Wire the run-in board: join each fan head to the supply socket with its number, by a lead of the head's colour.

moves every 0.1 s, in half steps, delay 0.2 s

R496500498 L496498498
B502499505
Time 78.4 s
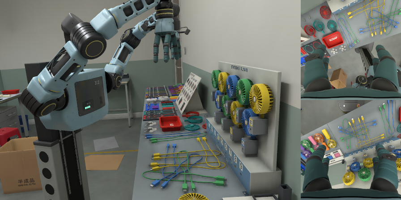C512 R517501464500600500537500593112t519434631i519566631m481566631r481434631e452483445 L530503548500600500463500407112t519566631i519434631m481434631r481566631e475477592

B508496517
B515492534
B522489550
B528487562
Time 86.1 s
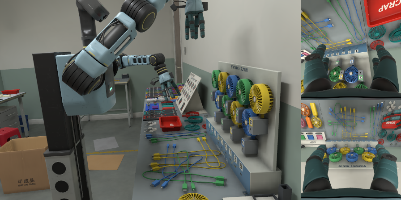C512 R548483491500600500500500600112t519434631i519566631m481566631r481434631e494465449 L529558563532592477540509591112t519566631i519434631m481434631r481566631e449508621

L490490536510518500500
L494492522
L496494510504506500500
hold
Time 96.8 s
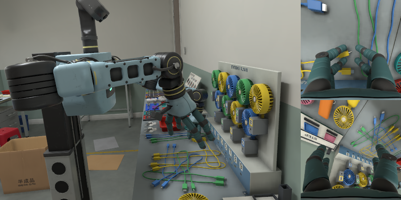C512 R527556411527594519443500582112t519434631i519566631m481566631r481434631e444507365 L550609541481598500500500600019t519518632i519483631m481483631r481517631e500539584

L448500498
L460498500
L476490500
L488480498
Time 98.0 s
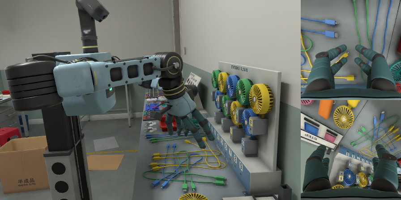C512 R527556412527594519443500582112t519434631i519566631m481566631r481434631e444507365 L537602538481598500500500600019t519518632i519483631m481483631r481517631e494538592

L512500502500500498500
L530502504500500496500
L558504508500500490500
L582504512500500486500
L598504514500500482500
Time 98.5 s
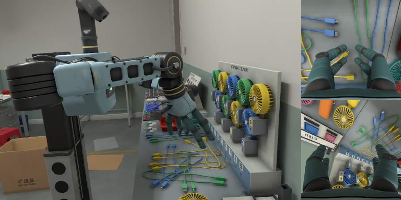C512 R527556412527594519443500582112t519434631i519566631m481566631r481434631e444507365 L539602538481598500500500600019t519518632i519483631m481483631r481517631e495538592

L604506514500500482500
L600508512500500482500
L588512512500500484500
L562516510500500486500
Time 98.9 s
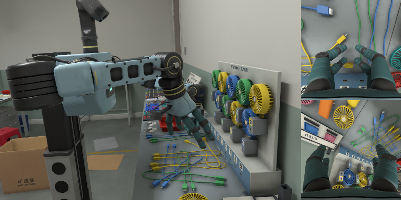C512 R527556412527594519443500582112t519434631i519566631m481566631r481434631e444507365 L553603540488599500500500600019t519518632i519483631m481483631r481517631e499538587

L536520506
L516524504
L504526502
L500524502
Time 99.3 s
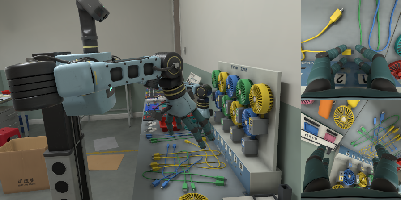C512 R527556412527594519443500582112t519434631i519566631m481566631r481434631e444507365 L564605542495600500500500600019t519518632i519483631m481483631r481517631e502538581

L498518502500500500500
L488512500500500504500
L478504500500500508500e502496500
L462500500500500516500
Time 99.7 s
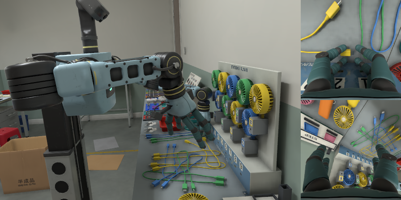C512 R527556412527594519443500582112t519434631i519566631m481566631r481434631e444507365 L565609542496600500500500600019t519518632i519483631m481483631r481517631e502539579

L450496500500500522500
L448496502500500522500
L456494500500500520500
L472488502
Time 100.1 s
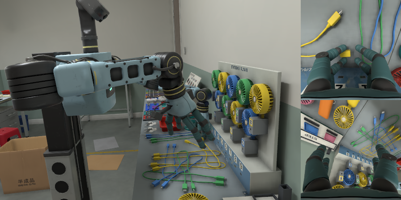C512 R527556412527594519443500582112t519434631i519566631m481566631r481434631e444507365 L561610541489599500500500600019t519518632i519483631m481483631r481517631e502539580

L484478500500500508500
L484464492
L480454484
L482460484
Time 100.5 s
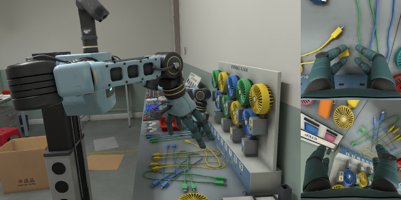C512 R527556412527594519443500582112t519434631i519566631m481566631r481434631e444507365 L555608541481598500500500600019t519518632i519483631m481483631r481517631e502539581

hold
hold
L496496500
hold
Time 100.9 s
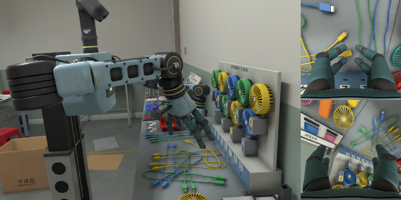C512 R527556412527594519443500582112t519434631i519566631m481566631r481434631e444507365 L553602539481598500500500600019t519518632i519483631m481483631r481517631e501537583

hold
L492490500500496498500t500501500i500498500m500498500r500502500
L486480500500486494500
L466464496502464486500
L446456494504438476500
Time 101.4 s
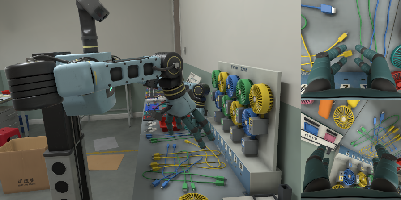C512 R527556412527594519443500582112t519434631i519566631m481566631r481434631e444507365 L553602539481598500500500600019t519518632i519482631m481483631r481518631e501537583

L442456486508406472500
L454464478508382472500e470500540
L490476468508364482500
L524488460504356490500
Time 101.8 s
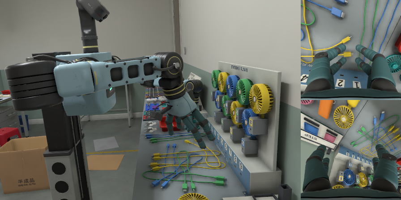C512 R527556412527594519443500582112t519434631i519566631m481566631r481434631e444507365 L547596538491600499473499596022t519519632i519481631m481481631r481519631e496537591

L550496456502352496500
L562504454500352498500
L560512462500362500500
L550522472500376500500
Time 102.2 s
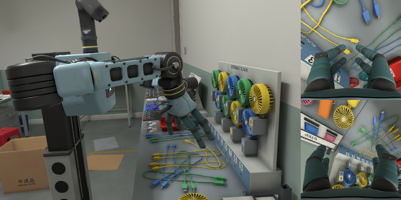C512 R527556412527594519443500582112t519434631i519566631m481566631r481434631e444507365 L548593532500600500415500553022t519519632i519481631m481481631r481519631e497539589

L534536492500408498500
L518546510500438498500e500514486
L506546520
L498538524500484498500
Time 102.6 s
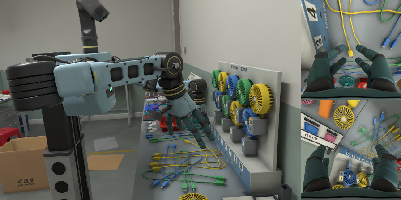C512 R527556411527594519443500582112t519434631i519566631m481566631r481434631e444507365 L557596527499600500401499488022t519519632i519481631m481481631r481519631e501542579

L496526518
L496514512
hold
hold
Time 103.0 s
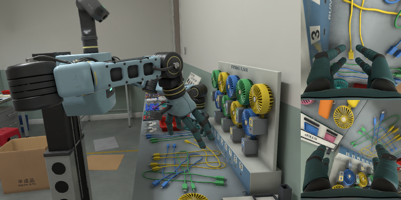C512 R527556412527594519443500582112t519434631i519566631m481566631r481434631e444507365 L558603530500600500404500473022t519519632i519481631m481481631r481519631e500544580

hold
L498516502498496500500
L498532502496492500500
L498544502
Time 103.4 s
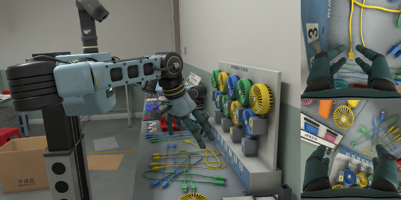C512 R527556412527594519443500582112t519434631i519566631m481566631r481434631e444507365 L558604531500600500404500473022t519519632i519481631m481481631r481519631e499544580

L500544502t500494500i500505500m500505500r500495500
L498534502
L498522502t500494500i500505500m500505500r500495500
Lt500494500i500506500m500506500r500495500
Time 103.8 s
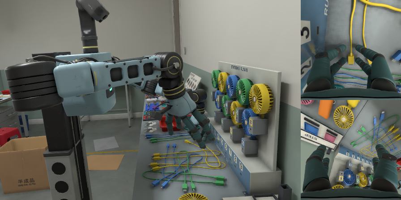C512 R527556412527594519443500582112t519434631i519566631m481566631r481434631e444507365 L558610531500600499405500470018t519516632i519482631m481483631r481518631e498546579

Lt500494500i500505500m500501500r500499500
Lt500494500i500505500
Lt500494499i500506499m500500499
L498504502t500494500i500505500
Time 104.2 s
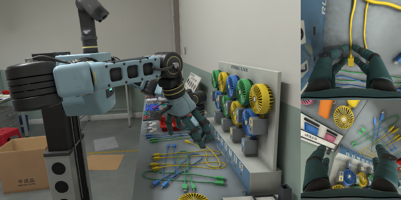C512 R527556411527594519443500582112t519434631i519566631m481566631r481434631e444507365 L558611531500600499405500470004t519509632i519489631m481485632r481515632e498547579

Lt500494500i500505500
Li500506500
Lt500496499i500508499
Lt500489495i500514494m500512496r500488496
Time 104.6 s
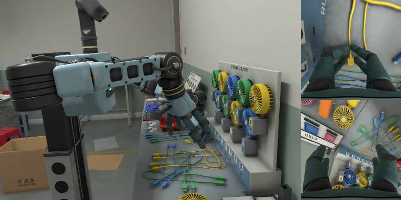C512 R527556411527594519443500582112t519434631i519566631m481566631r481434631e444507365 L558611531500600499405500470000t518505633i519490633m481484631r481515631e498547579

Lt500476485i500533478m500531483r500468482
Lt500466474i500545460m500544467r500456466
Lt500464471i500547454m500546462r500454461
hold
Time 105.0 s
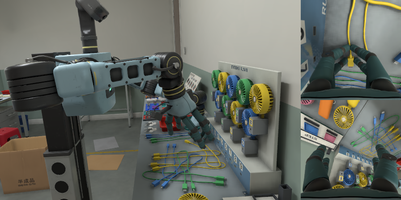C512 R527556412527594519443500582112t519434631i519566631m481566631r481434631e445507365 L558611531501600498405500470000t518504632i519491632m481486631r481513631e498547579

Lt500467473i500546456
L498500502
L498494502
L498478502
L496454502
L492426502500512500500
L482404504500530500500
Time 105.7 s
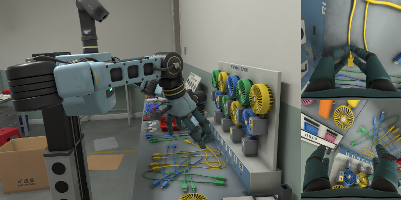C512 R527556412527594519443500582112t519434631i519566631m481566631r481434631e444507365 L558611531500600499405500470000t518502631i519493632m481487630r481513631e498547579

L468388508502558502500
L452378512502588502500
L444386520502614502500e496446550
L444404528502632504500
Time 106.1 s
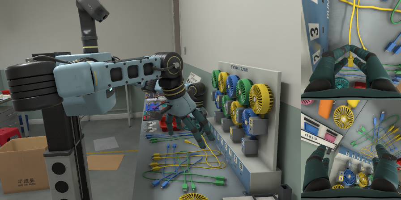C512 R527556412527594519443500582112t519434631i519566631m481566631r481434631e444507365 L556598531501600499402500482000t518502631i519493632m481487630r481513631e499543583

L456442538502640504500
L474488550502644504500
L492528562502644504500
L504558568500642506500
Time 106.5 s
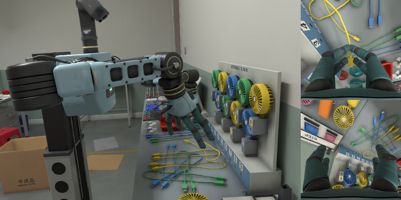C512 R527556412527594519443500582112t519434631i519566631m481566631r481434631e444507365 L548582534500600500410500544000t518502631i519493632m481487630r481513631e497535591

L516570568500630506500
L528574558500610504500
L538570542500582502500
L546562526500550500500
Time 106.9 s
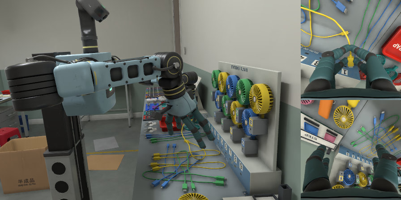C512 R527556412527594519443500582112t519434631i519566631m481566631r481434631e444507365 L548589544497600501465498594000t518502631i519493632m481487630r481512631e494534596

L546550512500526500500
L540536506
L530524502502504498500
hold
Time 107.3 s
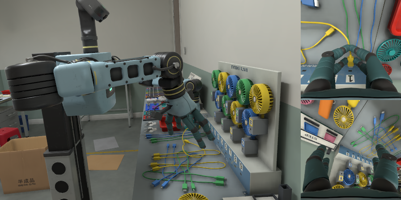C512 R527556412527594519443500582112t519434631i519566631m481566631r481434631e444507365 L554599549496600502499498600000t518502631i519493632m481487630r481512631e495536593

L508506500
hold
hold
hold
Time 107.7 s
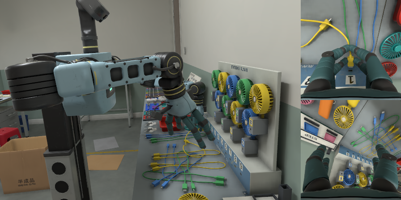C512 R527556412527594519443500582112t519434631i519566631m481566631r481434631e444507365 L558602549497600503501497600000t518502631i519493632m481487630r481512631e497537590

L508500502
L516502502502502498500
L520502500
L520504500
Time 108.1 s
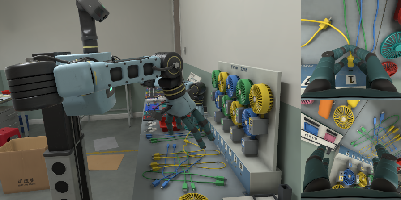C512 R527556412527594519443500582112t519434631i519566631m481566631r481434631e444507365 L559602549497600503501497600000t518502631i519493632m481487630r481512631e497537590

L520506500500500500500
L518508502
L518506500
L518502500
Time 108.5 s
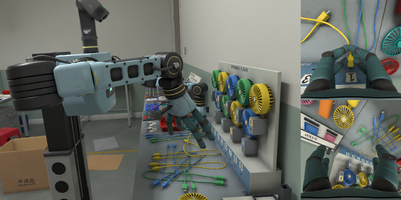C512 R527556412527594519443500582112t519434631i519566631m481566631r481434631e444507365 L562603549497600504502496600000t518502631i519493632m481487630r481512631e499537587

L514500502
hold
L510500502
hold
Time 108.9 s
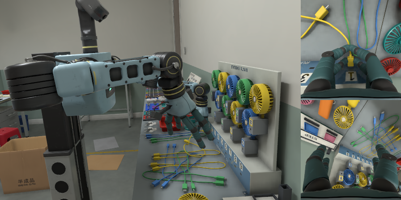C512 R527555412528594519443500582112t519434631i519566631m481566631r481434631e444507365 L564604549497600504502497600000t518502631i519493632m481487630r481513631e500537584

hold
hold
L508498502
L510496502
L514496502
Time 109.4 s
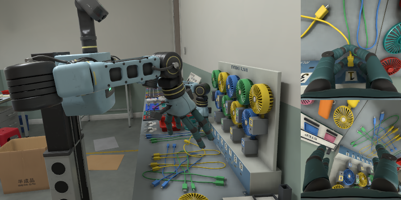C512 R527555412528594519443500582112t519434631i519566631m481566631r481434631e445507365 L565604549497600504502496600000t518502631i519493632m481487630r481513631e501537584

L516498500
L516500500
L516500500
hold
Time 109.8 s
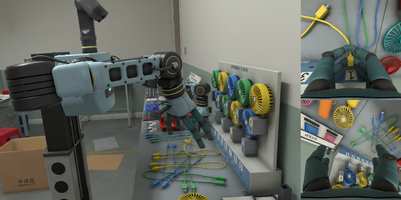C512 R527555412528594519443500582112t519434631i519566631m481566631r481434631e445507365 L565604549496600504502496600000t518502631i519493632m481487630r481513631e501537583

hold
hold
L500498502
L494496502
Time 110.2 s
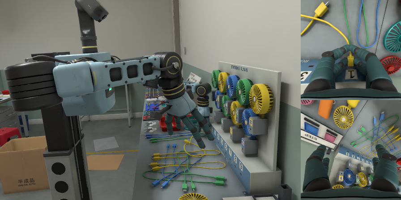C512 R527555412528594519443500582112t519434631i519566631m481566631r481434631e445507365 L566604549496600504502496600000t518502631i519493632m481487630r481513631e502537583

hold
hold
hold
hold
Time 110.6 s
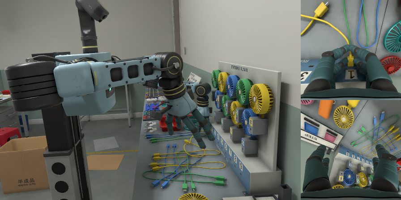C512 R527556412527594519443500582112t519434631i519566631m481566631r481434631e445507365 L566604549497600504502496600000t518502631i519493632m481487630r481513631e501537584

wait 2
L498496500t500471478i500542462m500542468r500458467
L500496500t500488490i500525482m500526485r500474484
Lt500510499i500498497m500503498r500498498
Lt500518500i500487499m500493500r500508500
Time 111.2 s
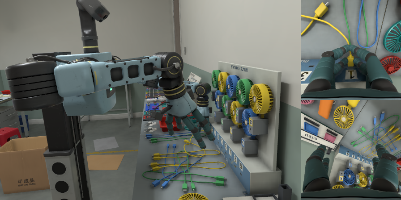C512 R527556412527594519443500582112t519434631i519566631m481566631r481434631e444507365 L566604549497600504502496600000t518502631i519493632m481487630r481513631e501537584

L500498502t500519501i500483500m500492500r500508500
L500498502t500512501i500486501m500493500r500508500
Lt500504501i500494501m500497501r500504501
Lt500499501i500499501r500501501
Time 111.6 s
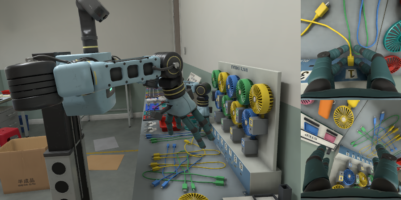C512 R527555412527594519443500582112t519434631i519566631m481566631r481434631e444507365 L566603549497600504502496600017t519517630i519485630m481482630r481518631e501537584

L496494500t500499500r500499500
L492488500m500501500
L482478500e496488516
L470468502500496500500t500499500i500501500m500502500r500499500
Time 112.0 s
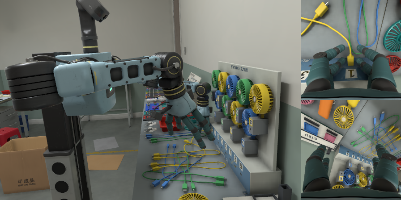C512 R527556412527594519443500582112t519434631i519566631m481566631r481434631e444507365 L566603549497600504502496600026t519521631i519479631m481479631r481521631e501537584

L446462502500482500500t500495499i500507498m500507498r500493498
L424460506498462498500t500499500i500501500m500501500r500499500
L402464508496430498500t500495499i500509498m500508498r500492498
L388470514496400496500t500501501i500499501m500498501r500502501
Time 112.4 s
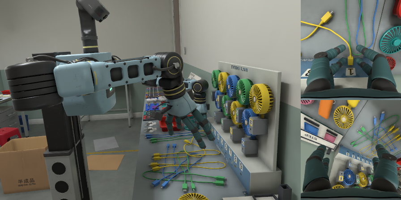C512 R527556412527594519443500582112t519434631i519566631m481566631r481434631e444507365 L561599549498600504497496600021t519518631i519482631m481482631r481518630e499535588

L382476518496378496500r500502501
L386482520496366496500i500496501e424492570
L398490524498358498500t500501500e430488560
L408496526498356500500m500499500
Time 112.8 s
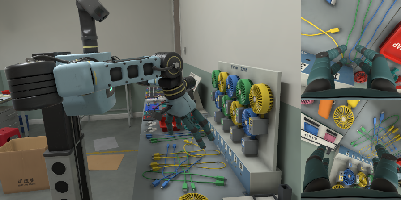C512 R527556412527594519443500582112t519434631i519566631m481566631r481434631e444507365 L545594551500600501449499586019t519518631i519483631m481482631r481518631e489535600

L416498528498354500500
L420500528498356502500
L422500530498356502500
L422500530500356502500
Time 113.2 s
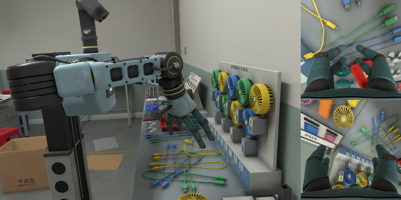C512 R527556412527594519443500582112t519434631i519566631m481566631r481434631e444507365 L531593555501600500404501527022t519519631i519481631m481481631r481519631e478533608

L424502530500356502500
L422504528500356502500
L424506528500356500500
L424508528500358500500
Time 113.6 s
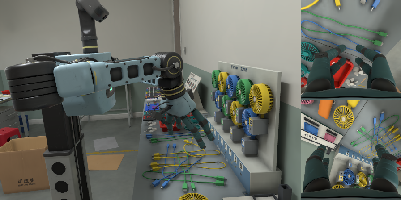C512 R527555412527594519443500582112t519434631i519566631m481566631r481434631e444507365 L519593559501600500412500452022t519519631i519481631m481481631r481519631e468530614

L426514526500370500500
L428524522498388500500
L436536516498420502500
L444544512498450502500
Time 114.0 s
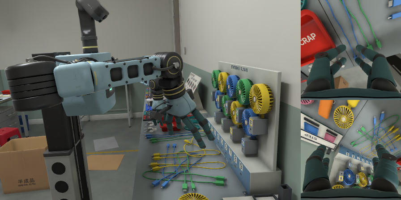C512 R527555412527594519443500582112t519434631i519566631m481566631r481434631e445507365 L508595563501600500467501405022t519519631i519481631m481481631r481519631e459523618

L456542506500474502500
L468534504
L480522502500496500500
L488512500
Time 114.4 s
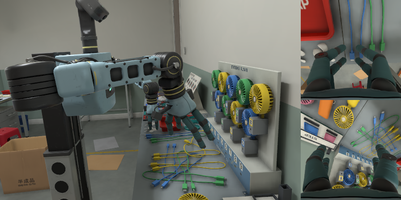C512 R527555412527594519443500582112t519434631i519566631m481566631r481434631e445507365 L499601565500600500496500400022t519519631i519481631m481481631r481519631e454519620

hold
hold
L498500500
hold
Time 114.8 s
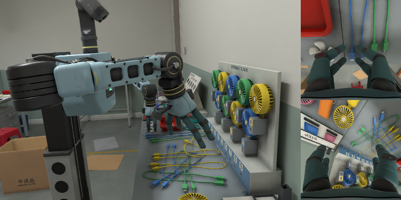C512 R527556412527594519443500582112t519434631i519566631m481566631r481434631e445507365 L498604565500600500496500400022t519519631i519481631m481481631r481519631e453519620

hold
L500516498500498498500
L500530496
L500542496
L500542498t500495500i500505500m500505500r500495500
L498534500500500498500
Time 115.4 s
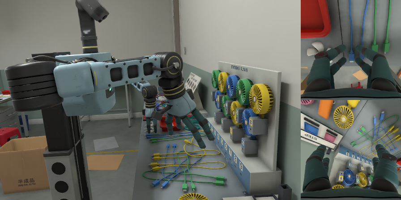C512 R527555412527594519443500582112t519434631i519566631m481566631r481434631e445507365 L498606565501600500497500400022t519519631i519481631m481481631r481519631e454520620

L498522500t500495500i500505500m500505500r500495500
L498512500t500495500i500505500m500505500r500494500
Lt500495500i500505500m500501500r500499500
Lt500495500i500505500
